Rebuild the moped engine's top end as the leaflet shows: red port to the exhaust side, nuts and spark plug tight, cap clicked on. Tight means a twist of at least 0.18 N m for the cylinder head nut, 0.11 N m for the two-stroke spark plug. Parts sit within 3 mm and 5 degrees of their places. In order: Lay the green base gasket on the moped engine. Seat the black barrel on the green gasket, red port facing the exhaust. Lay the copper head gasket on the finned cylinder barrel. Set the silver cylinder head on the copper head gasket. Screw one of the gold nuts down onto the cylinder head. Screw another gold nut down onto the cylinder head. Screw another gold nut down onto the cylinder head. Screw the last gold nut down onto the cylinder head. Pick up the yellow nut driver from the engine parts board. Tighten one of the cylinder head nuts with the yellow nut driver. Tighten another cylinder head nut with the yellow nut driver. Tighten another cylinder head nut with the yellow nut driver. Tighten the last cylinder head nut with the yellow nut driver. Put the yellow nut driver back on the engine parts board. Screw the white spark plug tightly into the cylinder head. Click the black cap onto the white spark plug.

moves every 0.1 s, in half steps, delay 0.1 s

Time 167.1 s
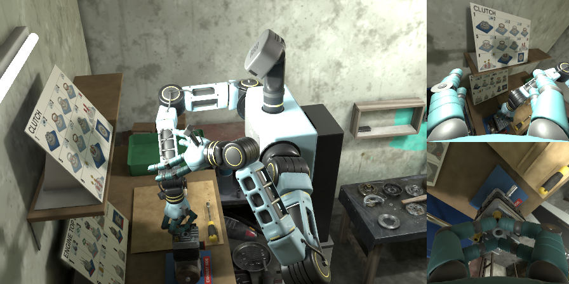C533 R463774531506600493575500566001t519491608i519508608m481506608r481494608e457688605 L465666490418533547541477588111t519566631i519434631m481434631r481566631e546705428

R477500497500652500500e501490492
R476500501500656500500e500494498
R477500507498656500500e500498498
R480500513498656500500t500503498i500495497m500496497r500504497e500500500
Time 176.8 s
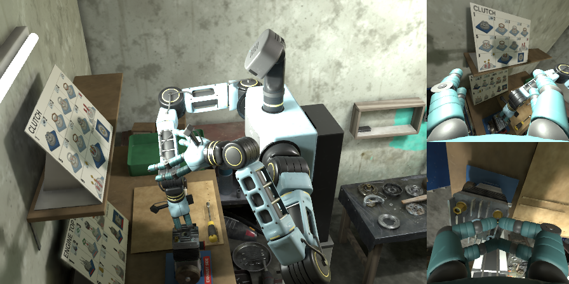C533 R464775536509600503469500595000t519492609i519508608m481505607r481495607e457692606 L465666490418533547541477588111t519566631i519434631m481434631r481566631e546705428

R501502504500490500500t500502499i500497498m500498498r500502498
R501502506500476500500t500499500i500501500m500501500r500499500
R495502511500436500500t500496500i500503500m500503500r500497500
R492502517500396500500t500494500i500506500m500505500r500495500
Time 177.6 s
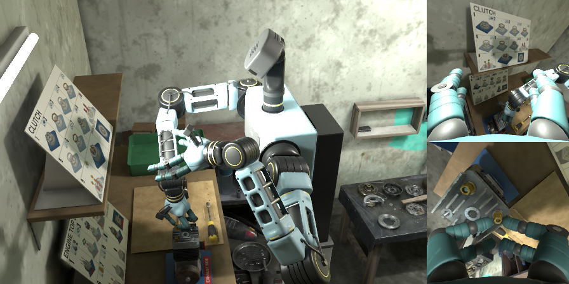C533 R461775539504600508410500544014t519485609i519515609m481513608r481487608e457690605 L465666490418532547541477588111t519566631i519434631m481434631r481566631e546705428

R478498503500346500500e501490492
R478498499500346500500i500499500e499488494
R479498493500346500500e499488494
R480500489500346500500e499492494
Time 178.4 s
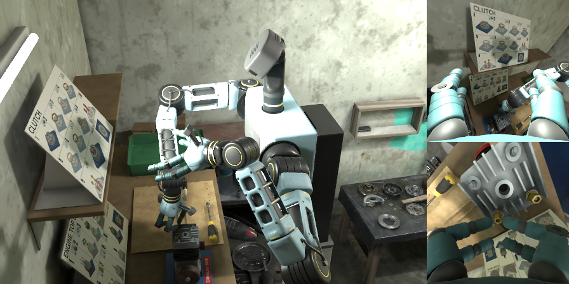C533 R455775537492600504460500408013t519485609i519515609m481514609r481486609e457688604 L465666490418533547541477588111t519566631i519434631m481434631r481566631e546705428

R505498477500346500500e500498500
R509498478500346500500e500498500
R514498482498346500500e502500500
R518500485498346500500
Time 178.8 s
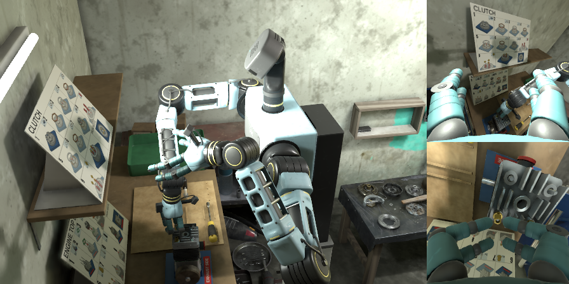C533 R455775533492600496543500410013t519485609i519515609m481514609r481486609e457687604 L465666490418533547541477588111t519566631i519434631m481434631r481566631e546705428

R523500489498346500500
R525498492500346500500e500504500
R526500498500346500500e500502500
R527500504500346500500e500502500
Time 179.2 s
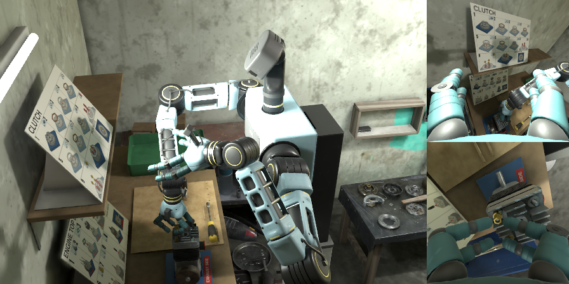C533 R458775530498600491597500475013t519485609i519515609m481514609r481486609e457688605 L465666490418533547541477588111t519566631i519434631m481434631r481566631e546705427

R526500510498346500500e498504502
R524500513498354500500
R518498512498394500500
hold
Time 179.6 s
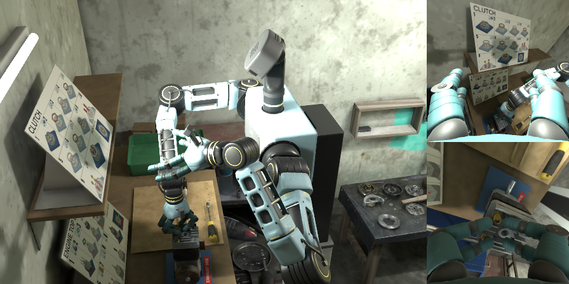C533 R462775531505600492583500556013t519485609i519515609m481514609r481486609e457688605 L465667490418533547541477588111t519566631i519434631m481434631r481566631e546705428

hold
R503500504500494500500
hold
hold
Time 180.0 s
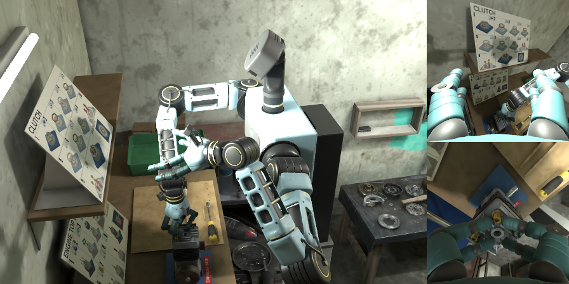C533 R463775532507600494565500576013t519485609i519515609m481514609r481486609e457689605 L465666490418533547541477588111t519566631i519434631m481434631r481566631e546705428

hold
Rt500504501i500495500m500495501r500504501
hold
Rt500505500i500495500m500495500r500505500
Rt500500499i500495500m500495500r500505500
Ri500499500m500495500r500505500
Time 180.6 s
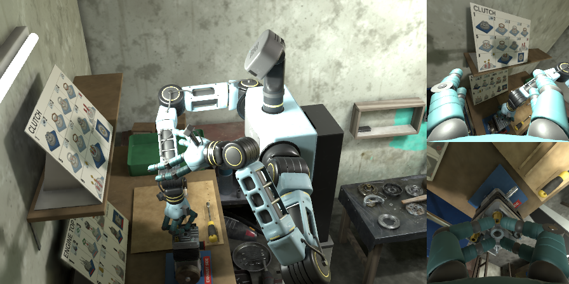C533 R463775532507600494566500576006t519489610i519511609m481510609r481489609e457689605 L465666490418533547541477588111t519566631i519434631m481434631r481566631e546705428

Rt500499500m500495500r500505500
Rt500504498i500496497m500497497r500503497
hold
R498500498500526500500i500495497
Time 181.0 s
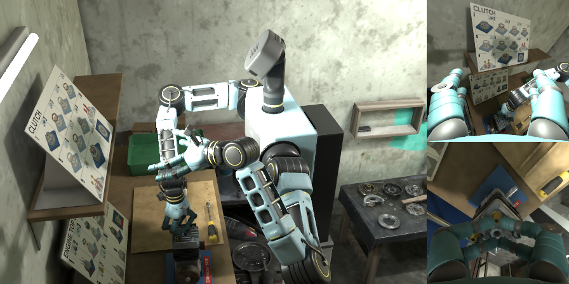C533 R463775532507600494566500576002t519490608i519508608m481506609r481493609e457689605 L465666490418533547541477588111t519566631i519434631m481434631r481566631e546705428

R491500493500572500500t500502500
R484500490500618500500i500497499e501496492
R478502491500644500500e501492494
R475502496500654500500e499492496
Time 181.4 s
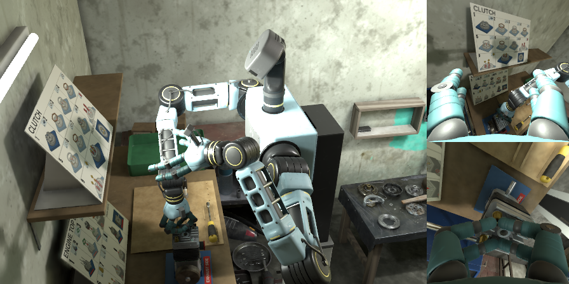C533 R461775530504600492590500543001t519491608i519508608m481506608r481493608e457688605 L465666490418533547541477588111t519566631i519434631m481434631r481566631e546705428

R474502502500658500500e499496496
R475502508498658500500e500498498
R478502513498658500500e500498498
R481502519498658502500t500502499i500495498m500496498r500504498e500498498
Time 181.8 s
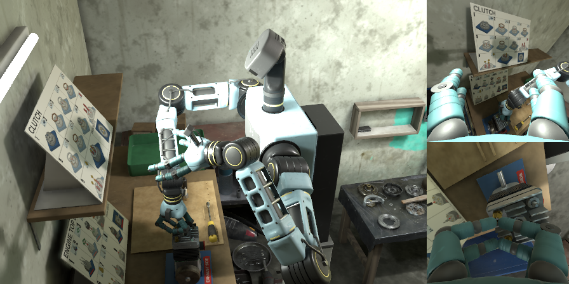C533 R457775530496600492591500459001t519491608i519508608m481506608r481493608e457687604 L465666490418533547541477588111t519566631i519434631m481434631r481566631e546705428

R485502522500658500500e501500496
R490502526500660500500e500500498
R496504529500660500500t500504498i500494496m500495497r500505497e501502494
R500504530500658502500
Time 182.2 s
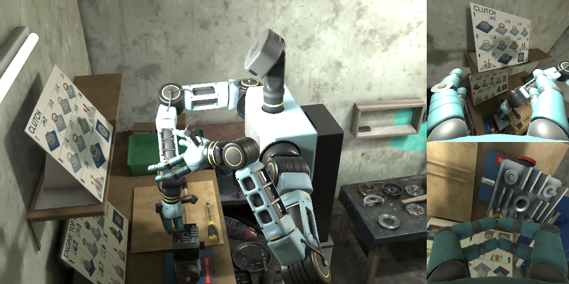C533 R454775533491600498526500403001t519491608i519508608m481506608r481494608e457687604 L465667490418533547541477588111t519566631i519434631m481434631r481566631e546705428

R508504529500658502500t500505497i500493495m500494495r500506495
R514504526500658502500e500510498
R518504524500658500500t500505497i500492495m500493495r500507495e500510500
R523504519502658500500i500491494m500492495r500508495e500508500
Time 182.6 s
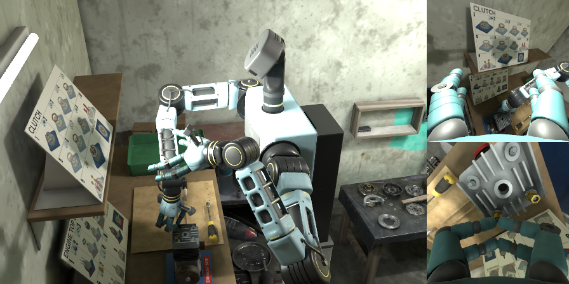C533 R455775538493600506433500426001t519491608i519508608m481505608r481494607e457688604 L465666490418533547541477588111t519566631i519434631m481434631r481566631e546705428

R526504514502658500500t500506496i500490493m500492494r500508494
R527504508502660500500
R529504504502658500500t500507495i500489492m500491493r500509493e500518502
R528504498502658500500e500514502
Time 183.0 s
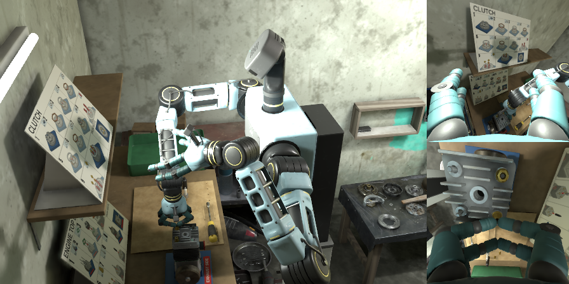C533 R459775540500600509400500494001t519491608i519508608m481505608r481494608e457689605 L465666490418533547541477588111t519566631i519434631m481434631r481566631e546705428

R527504492502658500500t500508495i500488491m500490492r500510492e500510502
R523504489502632500500
R515504492500586500500t500508494i500487490m500489491r500511491
hold
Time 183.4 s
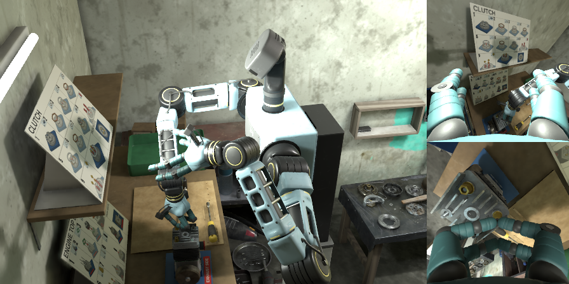C533 R463775539506600507427500568000t519491608i519508608m481505608r481495608e457691606 L465666490418533547541477588111t519566631i519434631m481434631r481566631e546705428

Rt500509494i500486489m500488490r500512490
hold
Rt500510493i500485488m500487489r500513489
Rt500508495i500488491m500490492r500510492
R502502502502490500500t500503498i500496497m500496497r500504497
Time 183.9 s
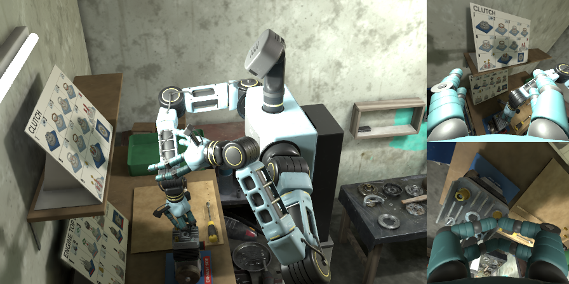C533 R463775538507600506435500576000t519491608i519508608m481505608r481495607e457691606 L465666490418533547541477588111t519566631i519434631m481434631r481566631e546705428

R501500504502478500500t500499500i500501500m500501500r500499500
R497500507502448500500t500496500i500503500m500503500r500497500
R491500509500418500500t500494500i500505500m500505499r500495499
R487500510500396500500t500495501i500506501m500507500r500494500e501494492
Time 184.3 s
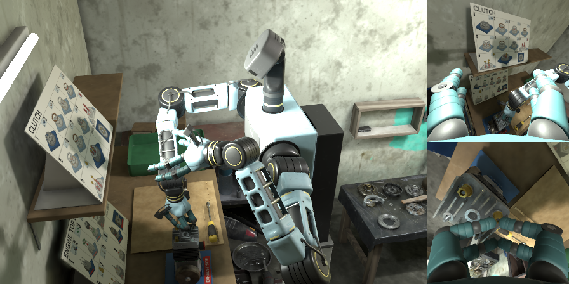C533 R462775539505600508419500559006t519488608i519510608m481508608r481492608e457691606 L465666490418533547541477588111t519566631i519434631m481434631r481566631e546705428

R485500510500386500500i500506501m500506501r500494501e499490496
R483502507500384500500i500503501e501490490
R484504504500388500500e501494492
R488502504500420500500
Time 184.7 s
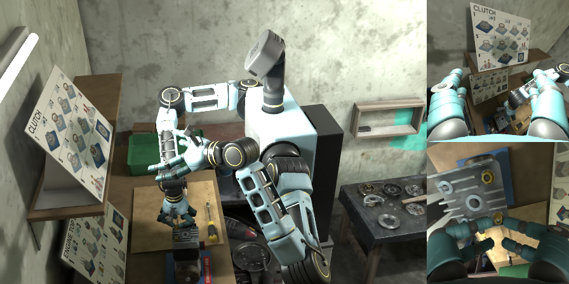C533 R460775540501600509400500507014t519485609i519515609m481513609r481486608e457690605 L465667490418533547541477588111t519566631i519434631m481434631r481566631e546705428

R494500503500454500500i500499500m500501500
hold
hold
hold
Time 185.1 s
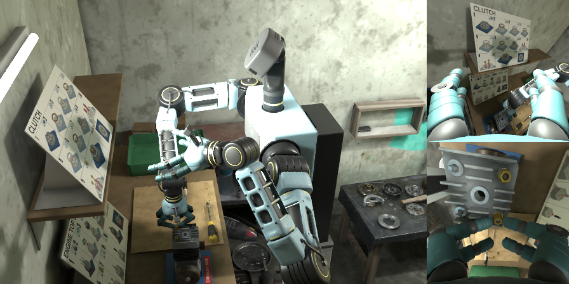C533 R458776540498600509402500480013t519485609i519514609m481514609r481486609e457689605 L465666490418532547541477588111t519566631i519434631m481434631r481566631e546705428

hold
Rt500505500i500495500m500495500r500505500
hold
Rt500505500i500495500
Rt500501500i500501500m500495500r500505500
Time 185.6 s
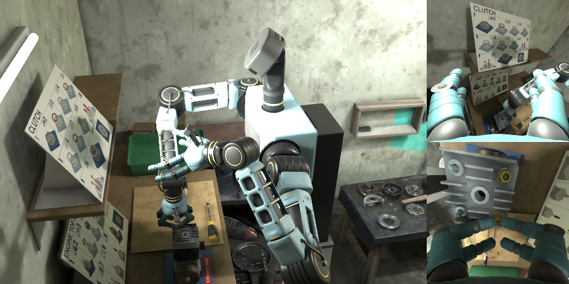C533 R458775540498600509402500480006t519489609i519511609m481511609r481490609e457689605 L465666490418533547541477588111t519566631i519434631m481434631r481566631e546705428

Rt500499500i500501500
Rm500495500r500505500
Rt500503498i500495497m500497498r500503498
Rt500509494i500487491m500491492r500509492
Rt500513490i500482484m500485484r500515484
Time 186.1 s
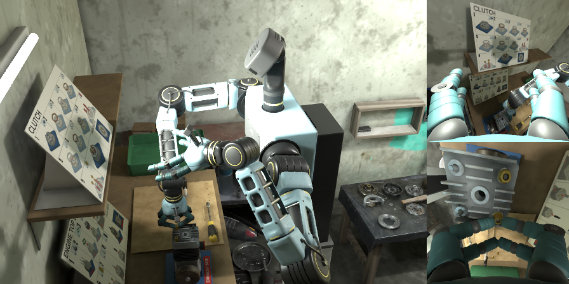C533 R458775540498600509402500480007t519489609i519512609m481507609r481494609e457689605 L465666490418533547541477588111t519566631i519434631m481434631r481566631e546705428

Rt500509494i500487490m500488489r500512489
Ri500487491
Ri500487490
Ri500486489m500488490r500512490
Rt500509493m500487489
hold
Rt500510492i500485487m500487488r500513488
R503502504502504500500
R505502505502524500500i500484486m500486487r500514487
R509502505500546500500
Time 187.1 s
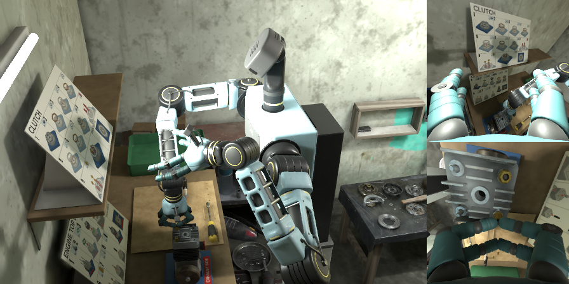C533 R458775540498600509402500481001t519492608i519509608m481505607r481495607e457689605 L465666490418533547541477588111t519566631i519434631m481434631r481566631e546705428

R511502506500564500500t500511491i500483485m500485486r500515486
R513502504500572500500
R513502504500574500500e500504498
R512502502500572500500
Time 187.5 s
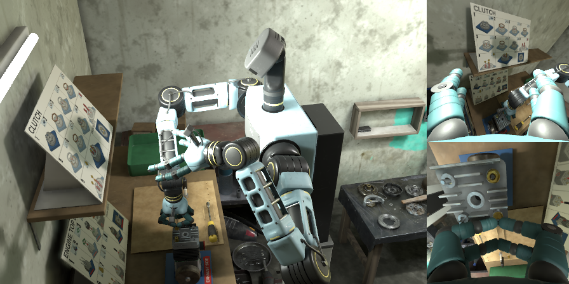C533 R460775540501600509400500509001t519492608i519509608m481505607r481495606e457690605 L465666490418533547541477588111t519566631i519434631m481434631r481566631e546705428

R510502503500554500500
hold
hold
hold
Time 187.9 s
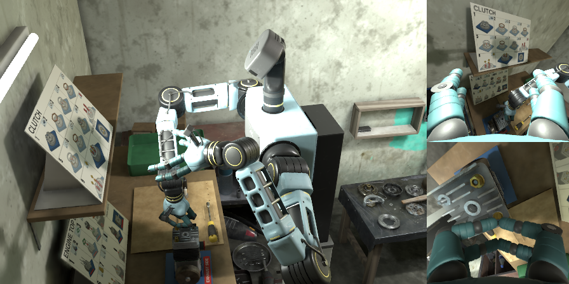C533 R461775539504600508408500540001t519492608i519509608m481505607r481495606e457690605 L465666490418533547541477588111t519566631i519434631m481434631r481566631e546705428

hold
hold
R501478510500498500500t500506496i500491494m500492494r500508494
R497456521500492502500t500499500i500499500m500499500r500499500
R488448554499480508500t500498500i500502500m500502500r500498500
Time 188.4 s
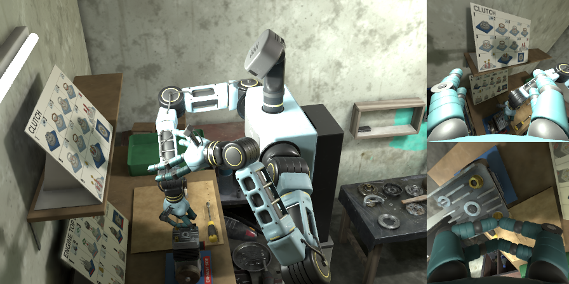C533 R461774540504600509408500540000t519492608i519508608m481505607r481495607e457689607 L465667490418533547541477588111t519566631i519434631m481434631r481566631e546705428

R479460590496468515500t500490501i500511501m500510500r500490500
R469486624496452527500t500490501i500511501m500511500r500489500e510458614
R466506640497440537500i500508501m500510501r500491501e522462624
R465522647501428546500t500497501r500494501
